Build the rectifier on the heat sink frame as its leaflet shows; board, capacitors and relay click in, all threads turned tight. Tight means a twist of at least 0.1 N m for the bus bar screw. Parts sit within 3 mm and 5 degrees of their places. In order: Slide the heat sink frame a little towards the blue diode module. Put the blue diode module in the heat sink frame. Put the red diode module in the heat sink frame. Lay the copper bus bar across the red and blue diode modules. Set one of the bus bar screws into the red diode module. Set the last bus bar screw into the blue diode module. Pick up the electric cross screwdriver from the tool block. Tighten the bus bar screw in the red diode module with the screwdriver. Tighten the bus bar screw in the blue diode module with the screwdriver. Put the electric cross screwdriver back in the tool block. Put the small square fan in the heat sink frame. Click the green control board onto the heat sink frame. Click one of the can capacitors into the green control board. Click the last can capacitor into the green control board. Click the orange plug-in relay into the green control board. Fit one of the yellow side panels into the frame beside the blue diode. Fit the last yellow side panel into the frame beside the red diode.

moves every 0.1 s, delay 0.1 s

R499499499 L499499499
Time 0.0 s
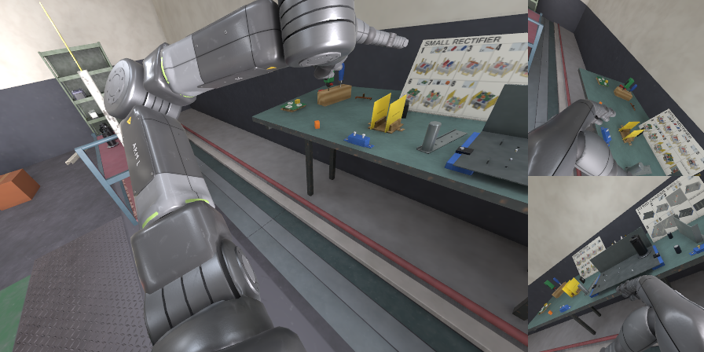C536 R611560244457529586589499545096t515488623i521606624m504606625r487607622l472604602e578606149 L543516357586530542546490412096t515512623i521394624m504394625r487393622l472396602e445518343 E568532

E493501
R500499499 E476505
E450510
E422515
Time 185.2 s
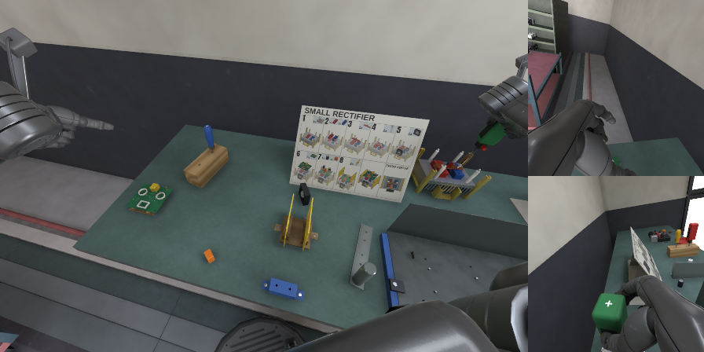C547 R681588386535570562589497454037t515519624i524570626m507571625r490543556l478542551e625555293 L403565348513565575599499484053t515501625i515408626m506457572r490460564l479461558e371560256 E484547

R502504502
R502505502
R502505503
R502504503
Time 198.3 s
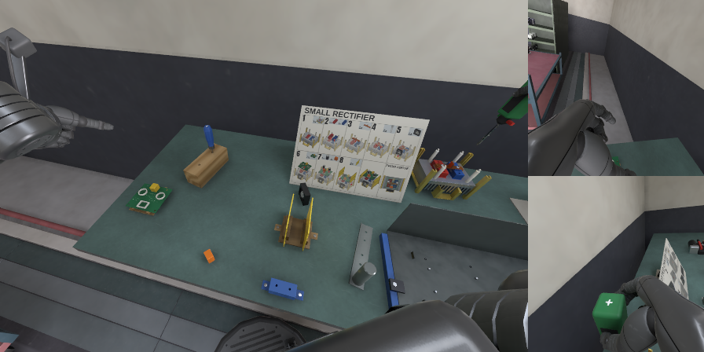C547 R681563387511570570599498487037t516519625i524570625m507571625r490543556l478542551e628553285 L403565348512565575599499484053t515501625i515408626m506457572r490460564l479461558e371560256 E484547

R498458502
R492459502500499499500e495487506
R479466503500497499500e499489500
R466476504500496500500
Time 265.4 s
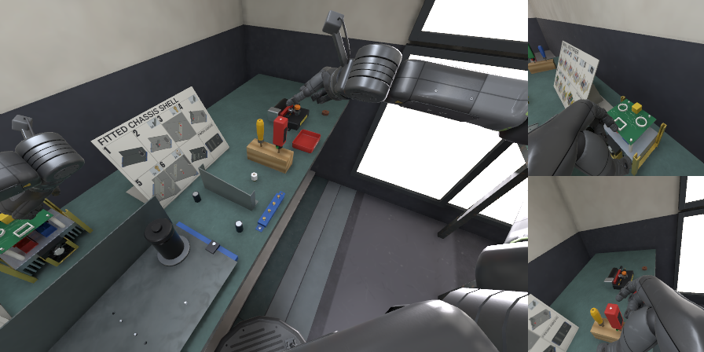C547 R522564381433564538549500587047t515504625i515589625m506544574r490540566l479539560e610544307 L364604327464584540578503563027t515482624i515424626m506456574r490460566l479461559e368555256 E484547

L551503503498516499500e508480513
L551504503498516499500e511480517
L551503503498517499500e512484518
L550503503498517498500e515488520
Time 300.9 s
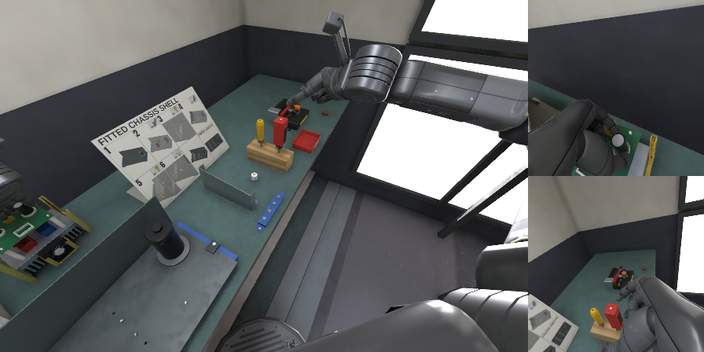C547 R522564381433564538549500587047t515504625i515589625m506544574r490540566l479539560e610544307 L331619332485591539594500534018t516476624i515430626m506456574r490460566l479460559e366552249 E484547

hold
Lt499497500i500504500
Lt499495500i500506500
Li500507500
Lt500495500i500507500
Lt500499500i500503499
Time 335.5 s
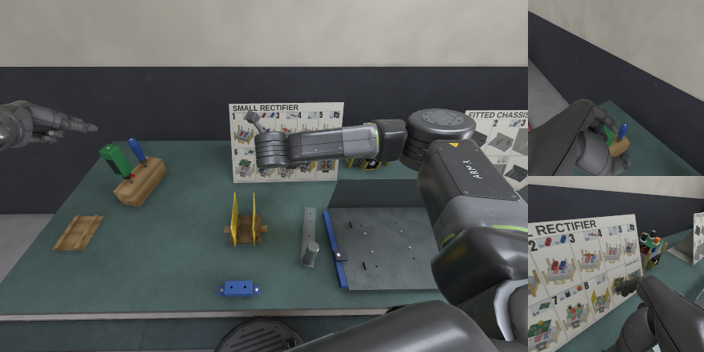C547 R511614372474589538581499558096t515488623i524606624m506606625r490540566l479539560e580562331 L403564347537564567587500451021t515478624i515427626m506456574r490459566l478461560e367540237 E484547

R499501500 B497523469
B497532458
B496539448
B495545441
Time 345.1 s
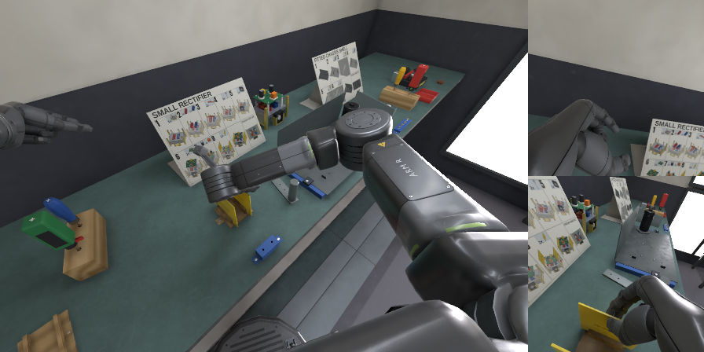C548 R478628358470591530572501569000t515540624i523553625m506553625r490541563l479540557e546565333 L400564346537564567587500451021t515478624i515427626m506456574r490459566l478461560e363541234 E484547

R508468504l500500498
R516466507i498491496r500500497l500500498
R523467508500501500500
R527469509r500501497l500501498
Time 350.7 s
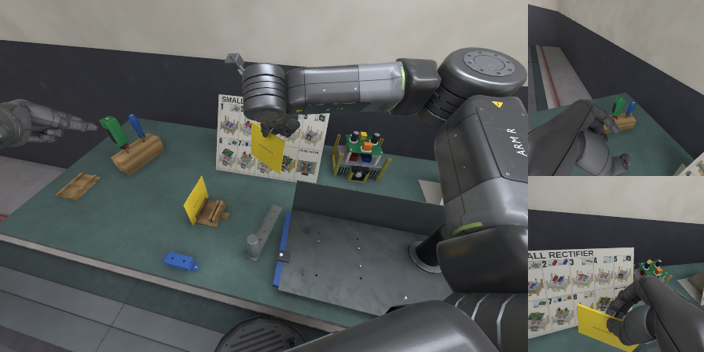C547 R504580367471590532575500567000t515539624i523552625m506552625r490542556l478542551e577539330 L403564347537564567587500451021t515478624i515427626m506456574r490459566l478461560e368540237 E484547

R539481515499509499500e519486489
R545491518500511499500e521486487
R547498518500511499500e523489486
R548499518500511499500 L501501502
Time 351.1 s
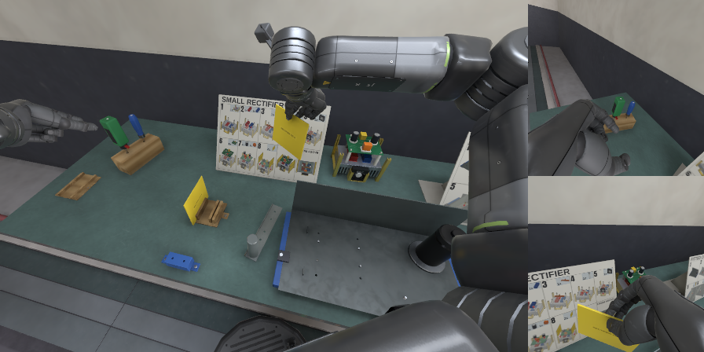C547 R521573373477591535583499556000t515539624i523552625m506552625r490542556l478542551e587532325 L403564347537564567587500451021t515478624i515427626m506456574r490459566l478461560e367540237 E484547

R548500518500511499500
R548500518500511499500
R548501518500511499500
R549500519500512499500
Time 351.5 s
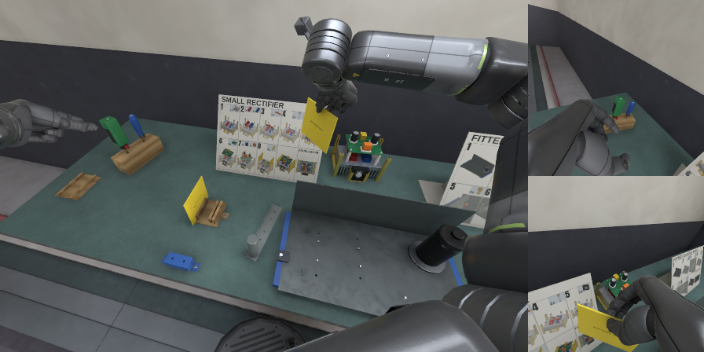C547 R542572380484591538591499541000t515539624i523552625m506552625r490542556l478542551e597533319 L403564347537564567587500451021t515478624i515427626m506456574r490459566l478461560e367540237 E484547

R549500519500512499500
R548501518501511499500
R548501518501511499500
R548500518500511499500
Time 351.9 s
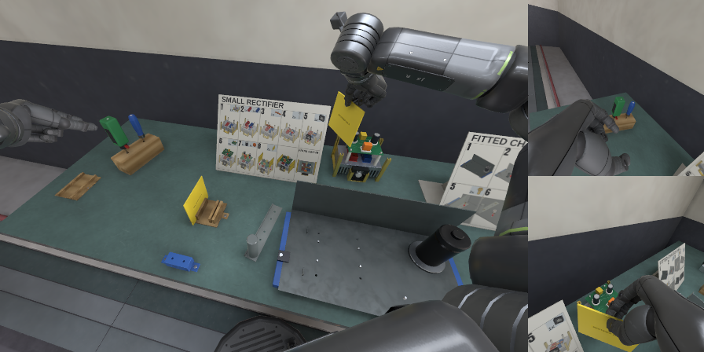C547 R564571388492591541597497525000t515539624i523552625m506552625r490542556l478542551e604536315 L402564347537564567587500451021t515478624i515427626m506456574r490459566l478461560e367540237 E484547

R548500519500512499500e507498493
R548501519500512499500
R548501519500511499500
R549501519500511499500
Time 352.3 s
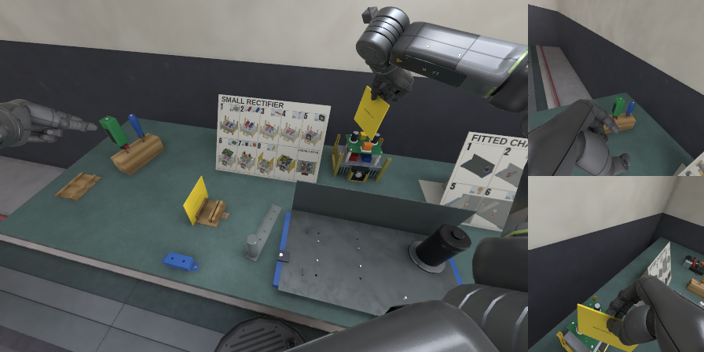C547 R585571395500591541600496508000t515539624i523552625m506552625r490542556l478542551e607537313 L402564347537564567587500451021t515478624i515427626m506456574r490459566l478461560e367540237 E484547

R549501519501511499500
R547503519501511498500
R544510517500511499500
R540519516500510499500
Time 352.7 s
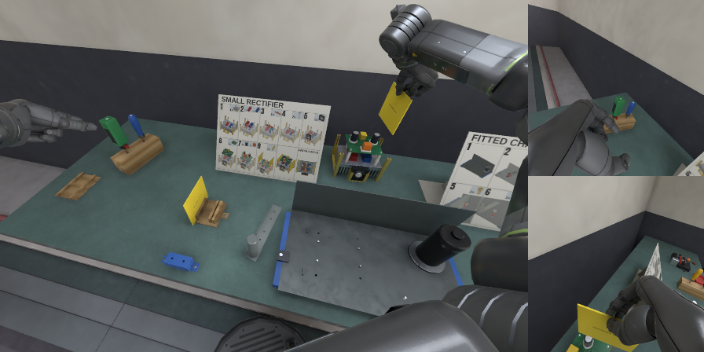C547 R605571402508591541600495492000t515539624i523552625m506552625r490542556l478542551e606538313 L402564347537564567587500451021t515478624i515427626m506456574r490459566l478461560e367540237 E484547

R530530513501507499500
R519538510501504499500
R510542506
R504542503500501500500
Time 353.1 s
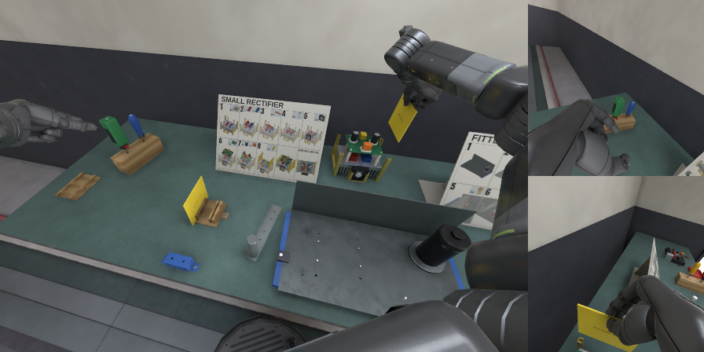C547 R617584406513591540598494482000t515539624i523552625m506552625r490542556l478542551e604543316 L402564346537564567587500451021t515478624i515427626m506456574r490459566l478461560e367540237 E484547

R501536502
R500527502
R500518502t501518493i498492497m500491495r499501500
R501510502
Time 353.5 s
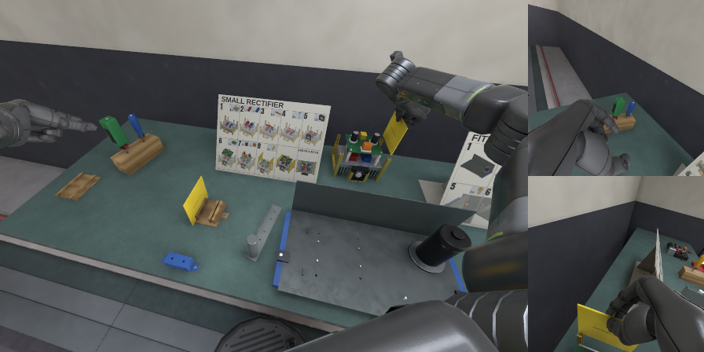C547 R617597406513591540598494482000t515539624i523552625m506552625r490542556l478542551e604548317 L402564346537564567587500451021t515478624i515427626m506456574r490459566l478461560e367540237 E484547

hold
hold
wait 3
R502503503
R503503503
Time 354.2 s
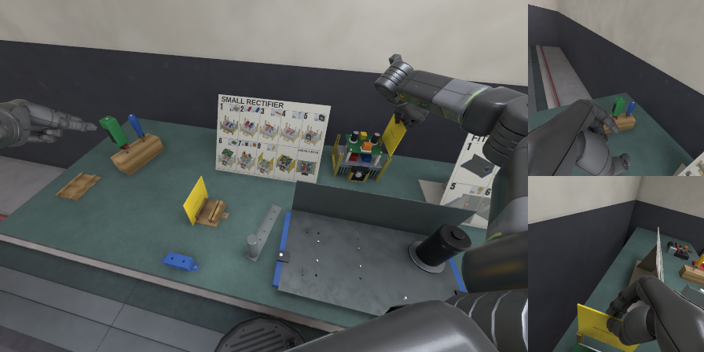C547 R618598406513591540598494482000t515540624i523552625m507552625r490543556l478542551e604549317 L402564346537564567587500451021t515478624i515427626m506456574r490459566l478461560e367540237 E484547

hold
hold
hold
R501504501501500499500
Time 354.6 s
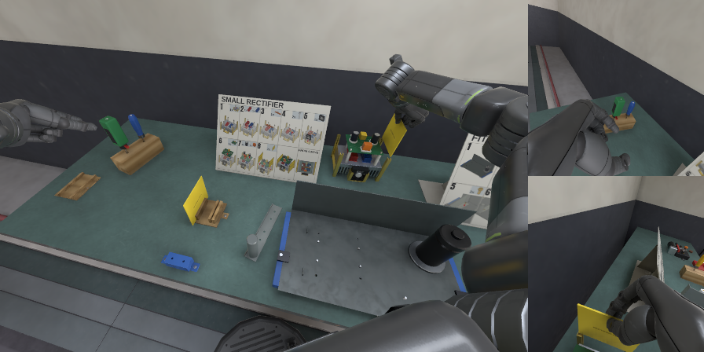C547 R618599407513591540598494482000t515540624i523552625m507552625r490543556l478542551e604549317 L402564346537564567587500451021t515478624i515427626m506456574r490459566l478461560e367540237 E484547

R500507500
R500509501
R501509502500499500500
R501509502
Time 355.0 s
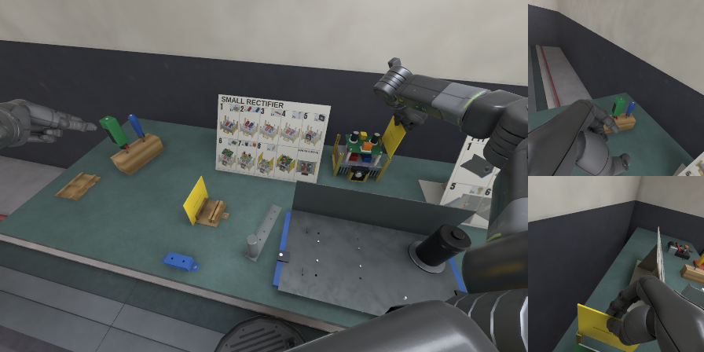C547 R618601406514590541598493482000t515540624i523552625m507552625r490543556l478542551e605550317 L402564346537564567587500451021t515478624i515427626m506456574r490459566l478461560e367540237 E484547

R501508502500500500500
hold
R501503502
hold
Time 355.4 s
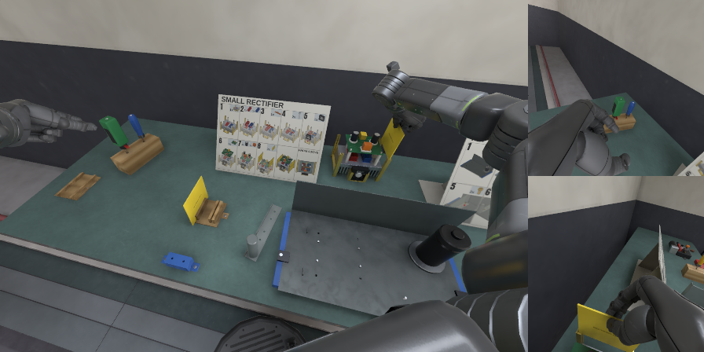C547 R618603406514590541598493482000t515540624i523552625m507552625r490543556l478542551e605551317 L402564346537564567587500451021t515478624i515427626m506456574r490459566l478461560e367540237 E484547

hold
R501515503500500501500
R501527503500499502500
R501533502
R501533502500499502500
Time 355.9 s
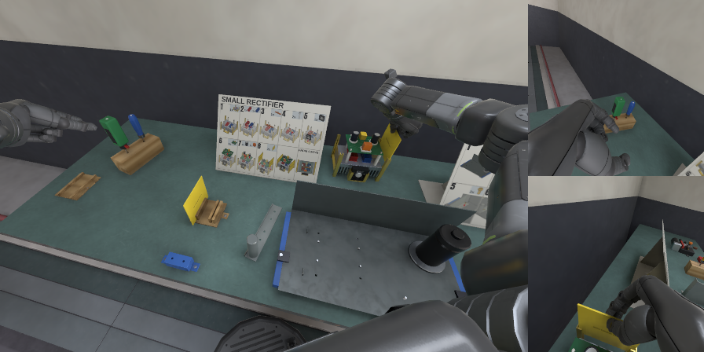C547 R618610406512590542598495483000t515540624i523552625m507552625r490543556l478542551e605553317 L402564347537564567587500451021t515478624i515427626m506456574r490459566l478461560e367540237 E484547

R501533502500499503500t502518493m498490495
R501532502
R501526502
R501519502500500501500
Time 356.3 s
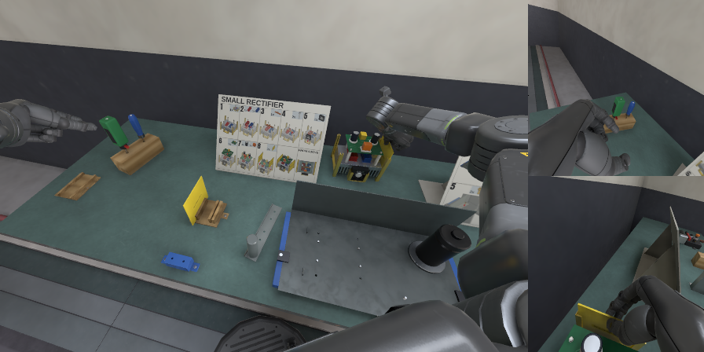C547 R618623406509590542599497484000t515539624i523552625m506552625r490543556l478542551e603558318 L402564346537564567587500451021t515478624i515427626m506456574r490459566l478461560e367540237 E484547

R501511502
hold
hold
hold
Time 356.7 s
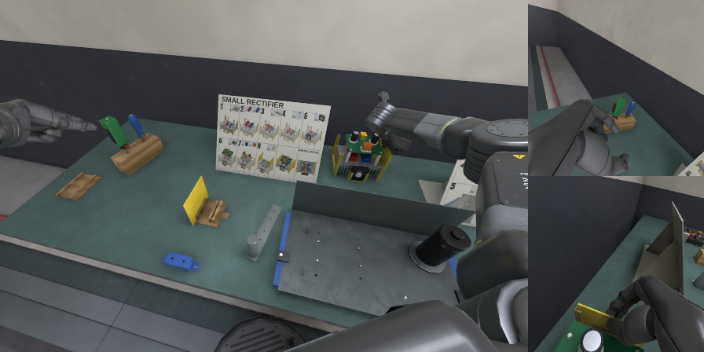C547 R618626406509590542599498484000t515539624i523552625m506552625r490543556l478542551e603560319 L402564347537564567587500451021t515478624i515427626m506456574r490459566l478461560e367540237 E484547

hold
Lt500504501i500496501m500500505
Lt500514502i501485502m499497521
Lt500525500i504476500m498475542
Lt500528498i507474497m497447544
Lt500521497i507482497m501447528
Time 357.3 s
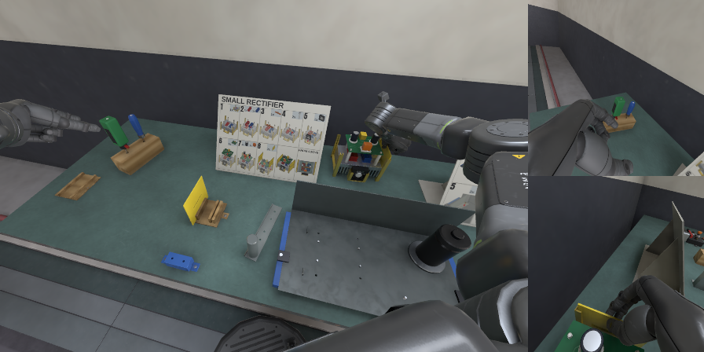C547 R618626406509590542599498484000t515539624i523552625m506552625r490543556l478542551e603560319 L402564347537564567587500451044t515491626i517413628m505452598r490459566l478461560e367540237 E484547

Lm502461508
Li502497499m502483500
Lm501493499
Rt502514495i499494497m500493496 L503504502t500498501i500505501m500503500
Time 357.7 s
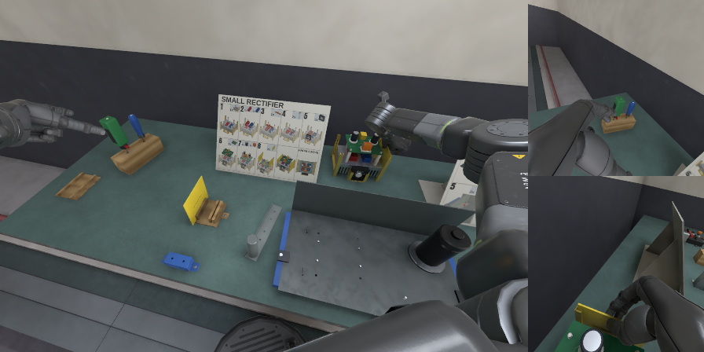C547 R618626406509590542599498484000t515539624i523552625m506552625r490543556l478542551e603560319 L402564347537564567587500451096t515512623i523395624m506396626r490459566l478461560e367540237 E484547

R501503502t500505499i500498499m500498499 L511514503497498501500t500492501i500510501m500510500
R501502502t500499500i500501500m500501500 L520525505494496502500t500489501i500515501m500512500
Rt500499500i500501500 L528534507492495503500t500487501i500512500m500511500
Rt500498500i499502500m500502500 L532539507491494504500i500511500m500512500
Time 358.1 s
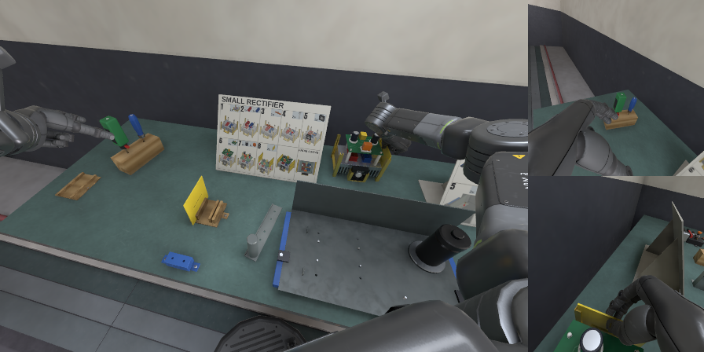C547 R618626406509590542599498484000t515538624i523553625m506553625r490543556l478542551e603560319 L407569347535567565589499454087t515506624i523405626m506404625r490459566l478461560e369539242 E484547

Rt500498500i499502500m500502500 L533541506491494504500t500495499i500512500m500512500e515496537
Rt500495500i500507500m500507500r500499501l500499501 L533541506491494503500t500497498i500512500m500512500
Rt500496500r500499502l500500503 L533541506491494503500t500492499i500512500m500512500
R501499502t500498500r500498506l500499504 L533540506491494504500t500489500i500512500m500512500
